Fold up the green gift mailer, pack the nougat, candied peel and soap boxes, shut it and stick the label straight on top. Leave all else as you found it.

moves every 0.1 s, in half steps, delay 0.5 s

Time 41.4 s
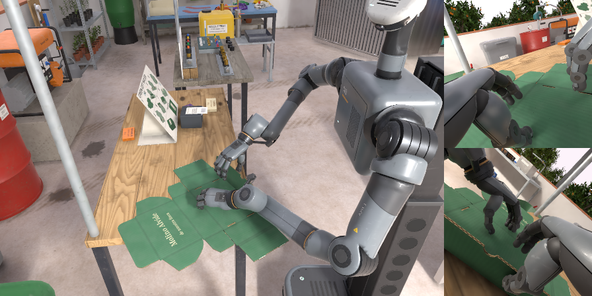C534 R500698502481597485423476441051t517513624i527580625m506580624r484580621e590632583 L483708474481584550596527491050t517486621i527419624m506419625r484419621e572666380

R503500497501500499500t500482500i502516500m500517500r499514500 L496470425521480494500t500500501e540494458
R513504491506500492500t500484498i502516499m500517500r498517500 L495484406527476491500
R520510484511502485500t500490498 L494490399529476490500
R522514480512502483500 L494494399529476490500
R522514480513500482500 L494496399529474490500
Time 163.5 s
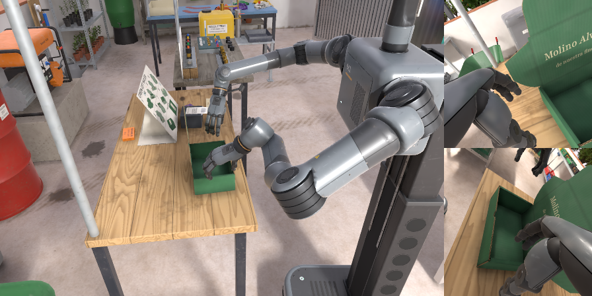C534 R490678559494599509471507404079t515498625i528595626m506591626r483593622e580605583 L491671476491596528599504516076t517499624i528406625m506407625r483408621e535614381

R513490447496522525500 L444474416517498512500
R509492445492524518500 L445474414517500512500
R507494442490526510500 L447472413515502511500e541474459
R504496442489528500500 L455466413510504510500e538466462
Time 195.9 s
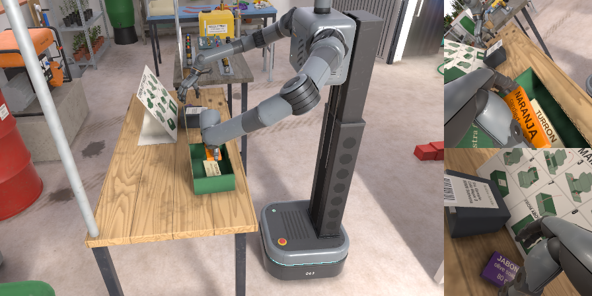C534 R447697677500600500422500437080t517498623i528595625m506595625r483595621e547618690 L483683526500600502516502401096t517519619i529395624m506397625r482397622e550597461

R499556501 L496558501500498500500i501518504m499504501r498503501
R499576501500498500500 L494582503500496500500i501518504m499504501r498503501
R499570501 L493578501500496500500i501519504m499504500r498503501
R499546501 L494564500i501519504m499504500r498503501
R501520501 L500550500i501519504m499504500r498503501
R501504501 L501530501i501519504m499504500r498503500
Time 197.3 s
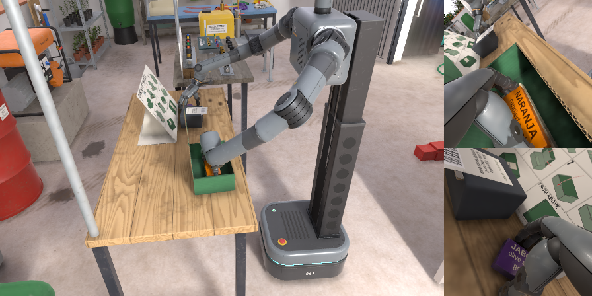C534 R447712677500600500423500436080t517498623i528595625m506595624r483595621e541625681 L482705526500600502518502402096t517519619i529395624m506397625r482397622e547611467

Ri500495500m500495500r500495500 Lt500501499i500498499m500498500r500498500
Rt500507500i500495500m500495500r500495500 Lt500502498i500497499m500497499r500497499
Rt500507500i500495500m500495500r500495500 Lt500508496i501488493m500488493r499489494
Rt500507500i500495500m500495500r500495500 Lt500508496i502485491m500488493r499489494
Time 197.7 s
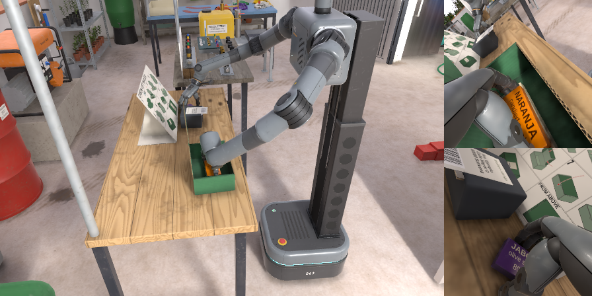C534 R447712678500600500423500436073t517501623i527590625m506591624r484590621e541625681 L482705526500600502518502402096t517521618i529393623m506396625r482396621e547611467

Rt500507501i500495500m500495501r500495500 Lt500503499i501492494r499492495
Rt500507501i500495500m500495501r500495500 Lt500497501m500496498r500496497
Ri500495500m500495500r500495500 Lt500496502
Ri500495500m500495500r500495500 Lt500497501
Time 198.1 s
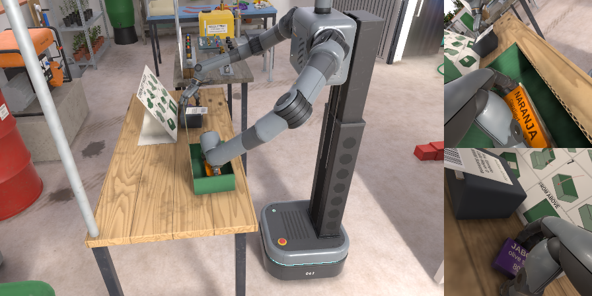C534 R447712678500600500423500436065t517504623i527584625m506586624r484585621e541625681 L482705526500600502518502402096t517523617i529392623m506393624r482393621e547611467

Ri500495500m500495500r500495500 Lr500499500
Rt501500500i500500499m500495500r500499500
Ri500501500m500495500r500501500
Rt500501500i500499500m500499500r500499500
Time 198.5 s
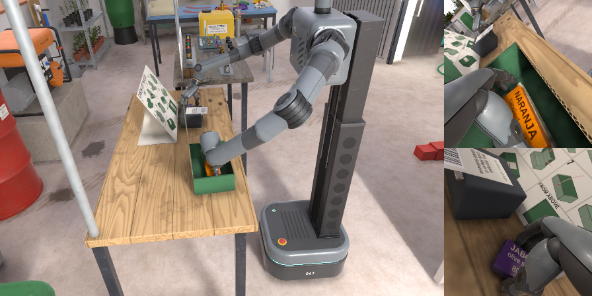C534 R447712678500600500423500436055t516508624i526578625m506580625r485578621e541625681 L482705526500600502518502402096t517526616i530382616m506381618r481382614e547611467

Rt501512499i499494499m500498499
Rt501523498i499488498m500496498r500497499
Rt502529496i499486497m500493498r500496499
hold
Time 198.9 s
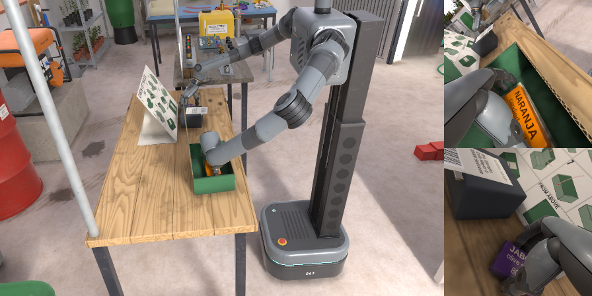C534 R446712677500600500423500436052t517507624i526576624m506575625r485575621e541625681 L482705526500600502518502402096t517524616i530382616m506381618r481381614e547611467

Rt502529495i499485497m500491498
hold
hold
Rt502529496
hold
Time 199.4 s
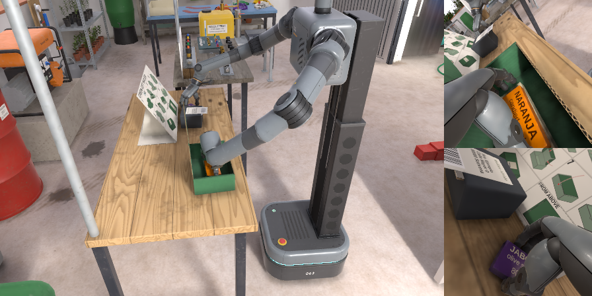C534 R447712678501600500423501436049t516509623i526574624m506574624r485574621e541625681 L482705526500600502518502402096t517524616i530382616m506381618r481381614e547611467

hold
L500484500
L501452501
L504426499
L509416498503498500500
R503490500 L512420489507494502500
R504464502e521480532 L516432477514488503500
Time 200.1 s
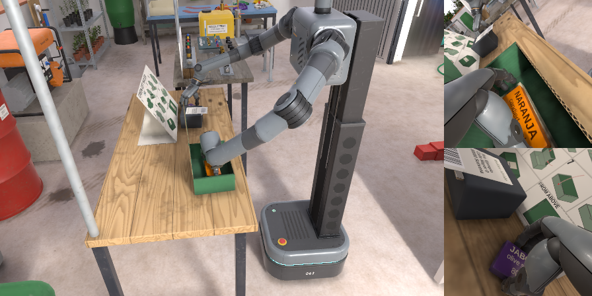C534 R447712678501600500423501436048t516509623i526573624m506574624r485574621e541625681 L482705526500600502518502402096t517524616i530382616m506381618r481381614e547611467

R503434500e527466544 L523446466522484507500
R505412493500500500500e528458545 L527460456526480511500
R509408478500500497500e524456541 L528468447528478512500
R513416458502498493500 L526472446529478511500
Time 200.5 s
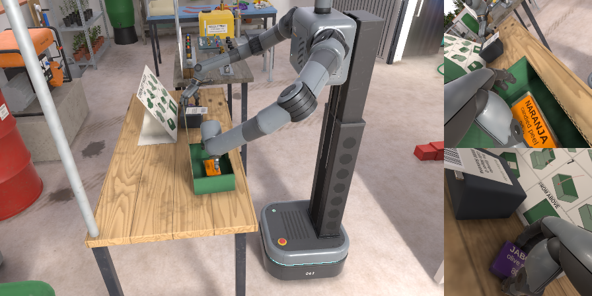C534 R447712678501600500423501436048t516508623i526573624m506573624r485574621e541625681 L483691526499600502519502402096t517524616i530382616m506381618r481381614e550602462

R517434438502496490500 L525474447529476511500
R522446420502496487500 L523474449531476513500
R528452409502498485500 L523476449528476512500
R529452405502498485500 L523478449526476511500
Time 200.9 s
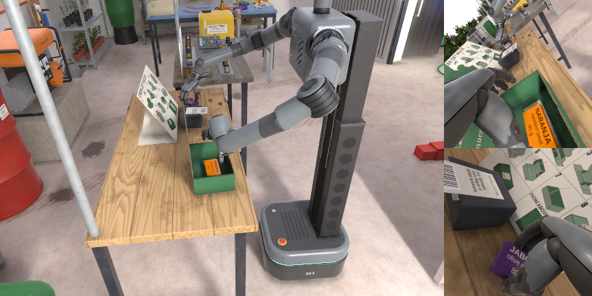C534 R447700677500600500423500437048t516509623i526573624m506574624r485574621e546619689 L487679520493599516529517406096t517524616i530382616m506381618r481381614e564596455

R529454405502498485500 L521484446522474509500
R528458406502498487500 L514494444517470506500
R528468403503504492500 L506506445508466500500
R529484399502510496500 L501516445502462496500
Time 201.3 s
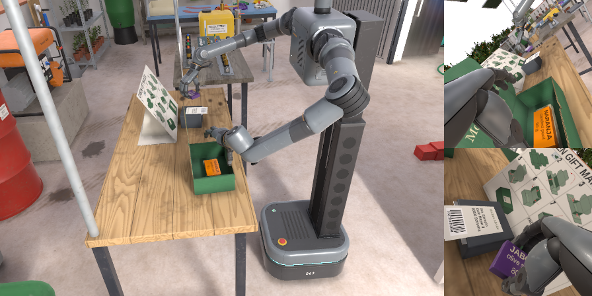C534 R451685665507600502424506435048t516509623i526573624m506574624r485574621e549611694 L492672509480592534541539418096t517524616i530382616m506381618r481381614e581594451

R530494396500514503500 L498522445497462494500
R531500395500518506500 L498522442496462493500e538512506
R532502397501520507500 L497522443496462493500e544520509
R531502395500520508500 L497522443495462494500e543534512
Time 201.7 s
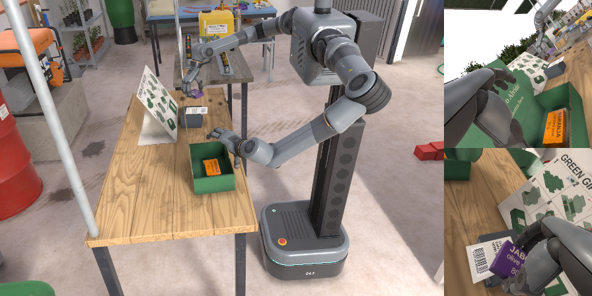C534 R457675645517598504426515435048t516509623i526573624m506574624r485574621e547608694 L496668499467584543552555434096t517524616i530382616m506381618r481381614e593591451

R531504395500520508500 L495524442495462494500
R531504395501520507500 L497522443496462493500
R531502395501518507500 L497522443496460493500
R530504396501518507500 L497522443496460493500
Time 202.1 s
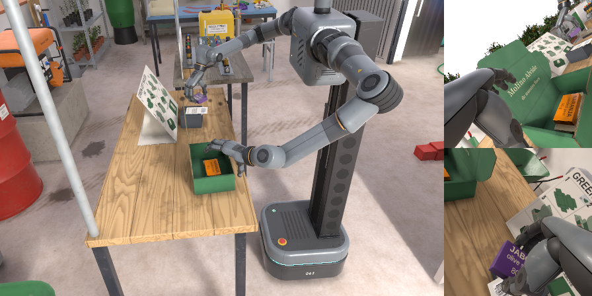C534 R465673620516599503418515445048t516509623i526573624m506574624r485574621e544615690 L496672485459586532572552453096t517524616i530382616m506381618r481381614e603593452

R527508396501518507500e472542425 L495522445495462494500
R523512395500516506500e472536420 L495522445495462494500
R520514395498512504500e472532414 L494522443496462493500
R517518395498510504500 L494522443497462494500
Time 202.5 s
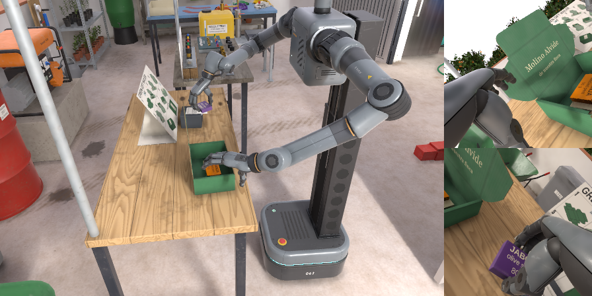C534 R470673600511599502411511456048t516509623i526573624m506574624r485574621e542624682 L495676474457588519583547471096t517524616i530382616m506381618r481381614e611600455

R514518394500510506500 L495516459496470496500
R514520394500510503500 L499510482497484497500
R514520394500510503500
R514520394498508504500e490502401 L500500500
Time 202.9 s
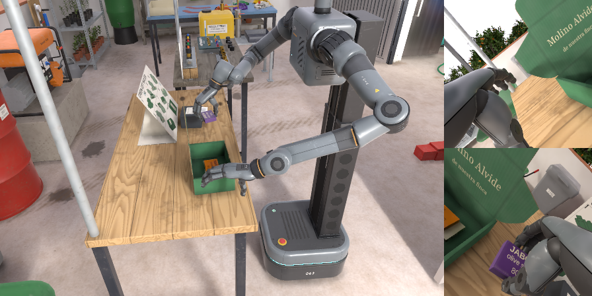C534 R477675574506600501405506469048t516509623i526573624m506574624r485574621e535635661 L494681460458591503591542498096t517524616i530382616m506381618r481381614e620622467

R516520393498508504500e494494402
R514520394498510504500e500490397
R512514418498508504500
R506506462
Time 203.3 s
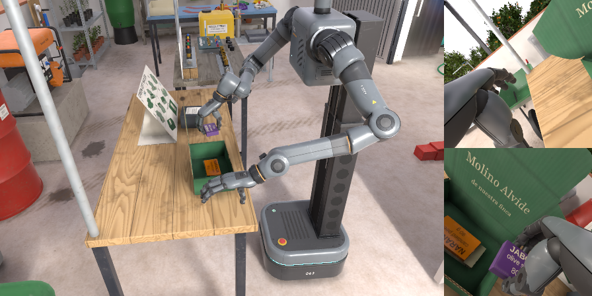C534 R479679554504600501403504476048t516509623i526573624m506574624r485574621e532639645 L493684453461592495591539514096t517524616i530382616m506381618r481381614e620631474

R500502494
hold
hold
hold
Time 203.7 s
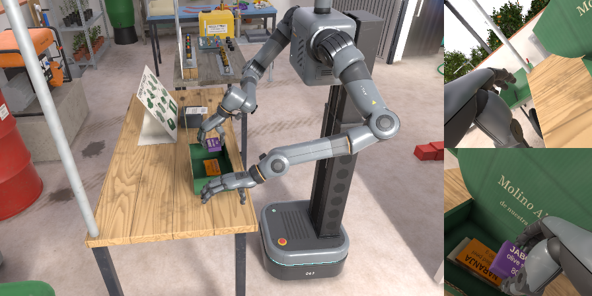C534 R483684528501600501401501484048t516509623i526573624m506574624r485574621e531637619 L493684453461592495591539514096t517524616i530382616m506381618r481381614e620631475

hold
L500500497
hold
hold
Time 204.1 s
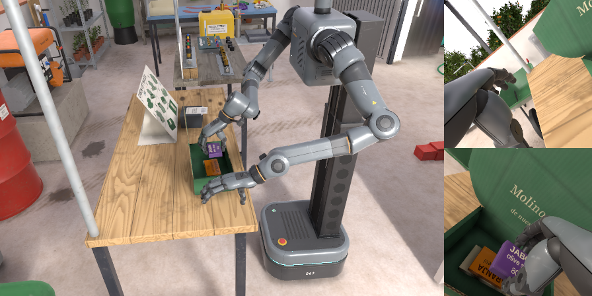C534 R483684526500600500401500484048t516509623i526573624m506574624r485574621e532637618 L493684453461592495591539514096t517524616i530382616m506381618r481381614e620631475

L501500501
hold
hold
Lt500500501i500502502m500501501
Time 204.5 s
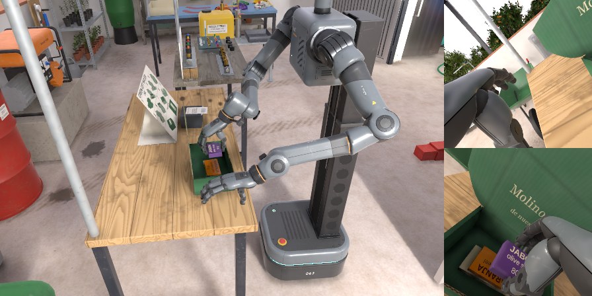C534 R483684526500600500401500484048t516509623i526573624m506574624r485574621e532637618 L493685452461592495591539514096t517524616i530382616m506381618r481381614e620631475

Lt500496502i499506504m500504502r500502501
Lt500492504i499509506m500508505r501506503
Lt500490504i499510505m500510505r501509505
Lm500508504r501508505
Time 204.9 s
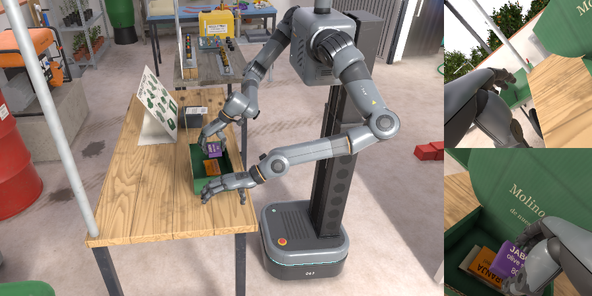C534 R483684526500600500401500484048t516509623i526573624m506574624r485574621e532637618 L493685452461592495591539514096t517524616i530382616m506381618r481381614e620631475

Li500503502r501506504
hold
hold
hold
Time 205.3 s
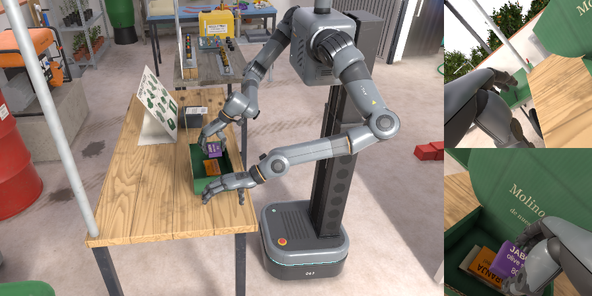C534 R483684526500600500401500484048t516509623i526573624m506574624r485574621e532637618 L493685452461592495591539514096t517519619i530389621m506387621r481385616e620631475

R497532497 L478482512512502489500t500491502i499507502m500503501r500502500
R492564494 L459466524524504478500t500485502i499513502m500509501r501508500
R489570494 L449460528528504474500t500483501i499515501m500513500r501511500
R490558495e498494489 L451464526529504473500t500487500i499511500m500511500r501511500
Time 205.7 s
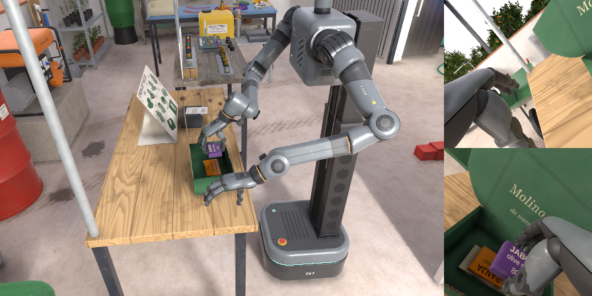C534 R483684526500600500401500484048t516509623i526573624m506574624r485574621e532637618 L493685452461592495591539514096t517513622i529393623m506393624r482393621e620631475

R494544497e486484494 L452460528529504473500t500488500i499509500m500511500r501511500
R494532500e485484495 L456462527525504474500t500487500i499510500m500512500r501511500
R497518503e490492498 L475474517515502484500t500485500i499510500m500512500r501511500
Li499510500m500512500r501511500
